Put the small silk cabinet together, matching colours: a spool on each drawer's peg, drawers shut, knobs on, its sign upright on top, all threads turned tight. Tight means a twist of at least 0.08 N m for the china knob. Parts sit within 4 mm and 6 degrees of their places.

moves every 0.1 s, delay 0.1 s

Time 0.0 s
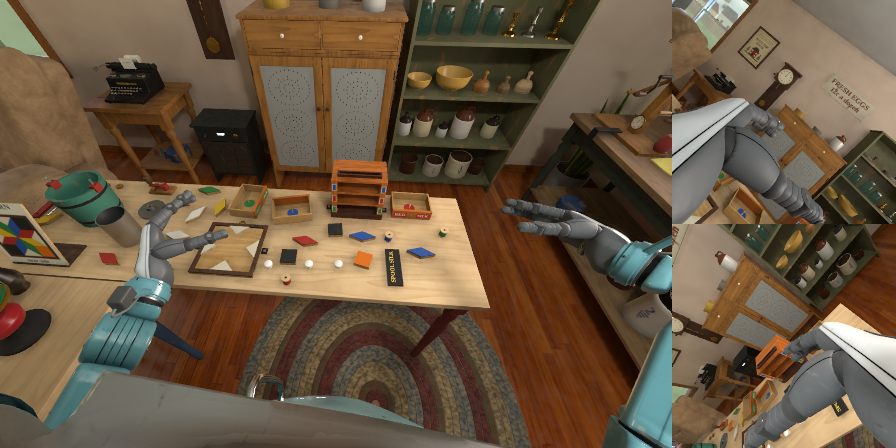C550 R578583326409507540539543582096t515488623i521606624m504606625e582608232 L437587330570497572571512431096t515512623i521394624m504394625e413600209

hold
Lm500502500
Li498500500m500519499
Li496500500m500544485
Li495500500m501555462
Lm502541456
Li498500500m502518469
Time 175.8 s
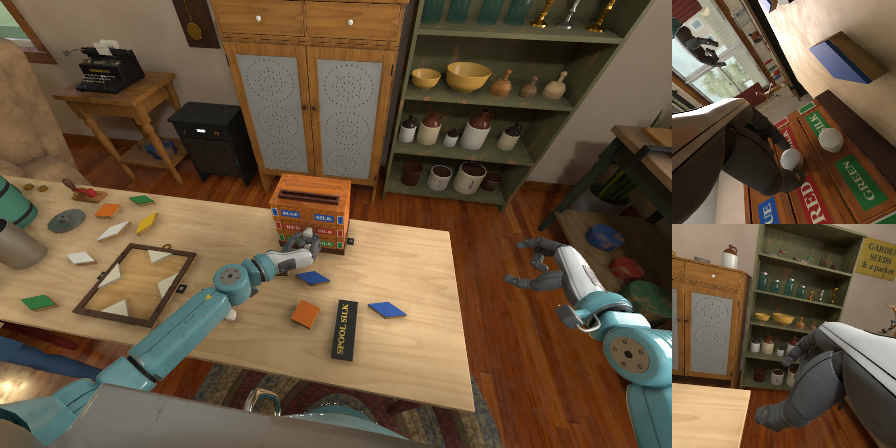C550 R591611320466574557548462579041t515508624i515585625m506543574e588604203 L479635354518521596402508517017t515476624i516431625m506456574e414608252

L500499501
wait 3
Lt500496500i499502500
Lt500495500i499503500
Lt500495500i500503500
Lt500495500i500504500
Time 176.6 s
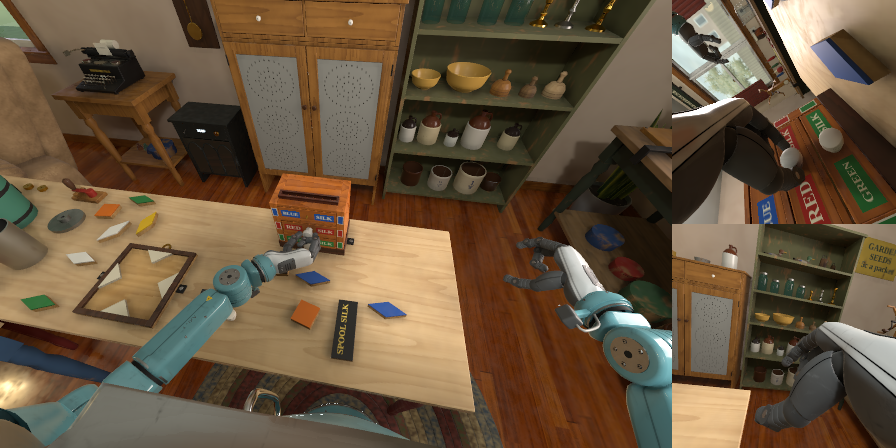C550 R591611320466574557548462579041t515508624i515585625m506543574e588604203 L479635354518520596402509517013t515472624i515433625m506456574e414608252

Lt500499500i500501500
Lt501493498i501507498m500500498
Lt501487496i502513496m500500497
Lt501485495i502514496m500500497
L500500500500500501500t501485495i502515496m500500497
L500500500500500505500m500500497
L501500500501500509500t501486496m500500497
L504499501502501511500m500500497
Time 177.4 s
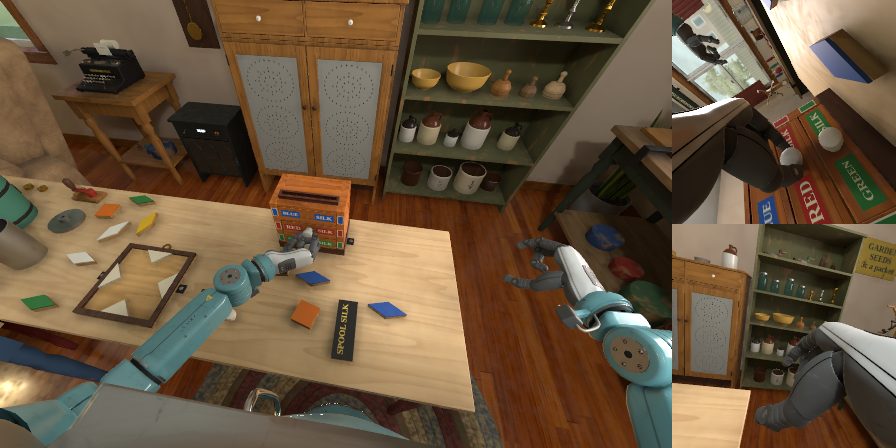C550 R591611320466574557548462579041t515508624i515585625m506543574e588604203 L479635355517521596401504517010t516470624i515435625m506456569e410606255

L504498500502501511500
L504498500502501510500i502512496m500500497
L500500500502500510500
L499501500501500511500t497483495i502510497m500500497
L499501500501500511500t497482495i502511497m500500497
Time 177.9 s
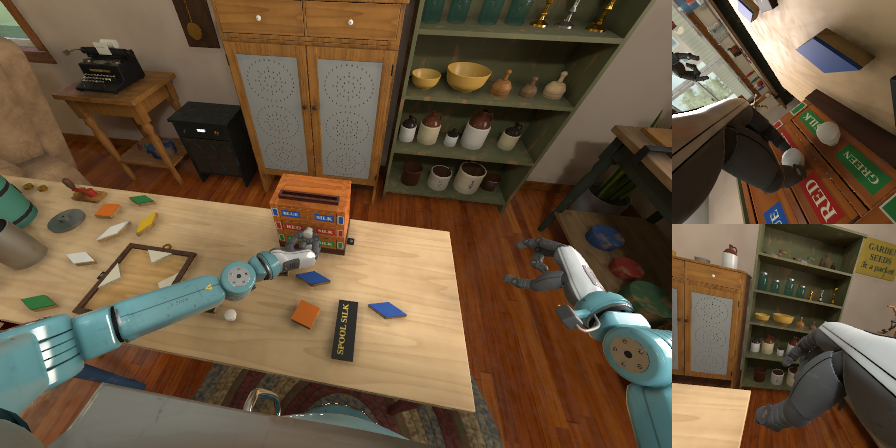C550 R591611319466574557548462579041t515508624i515585625m506543574e588604203 L480634354513520597403485516011t518472624i515436625m507456565e396588276

L500501500502500513500
L501501500503500518500
L501501500503500523500
L501501500503500524500t497485495i503514496m500499500
L500501501503500524500e514480527
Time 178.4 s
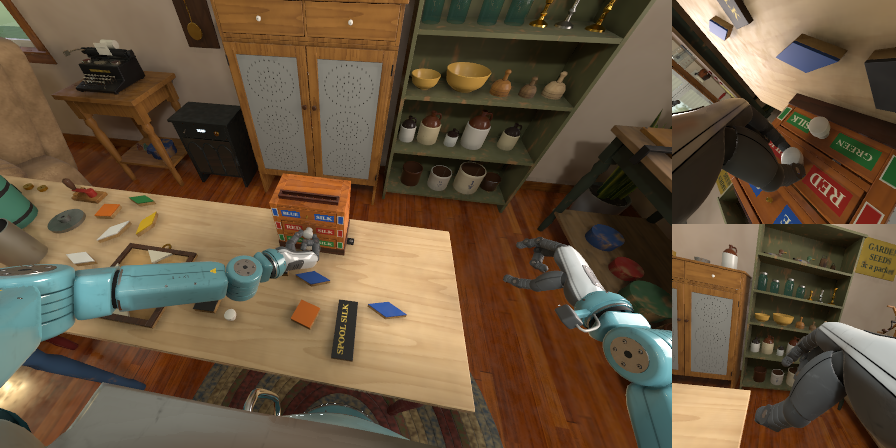C550 R591611320466574557548462579041t515508624i515585625m506543574e588604203 L480634354507518598412455515010t518470624i515435625m507456563e398578290

L500501501504500525500
L500500500503500520500
L501501500501500511500
hold
Lt496486496
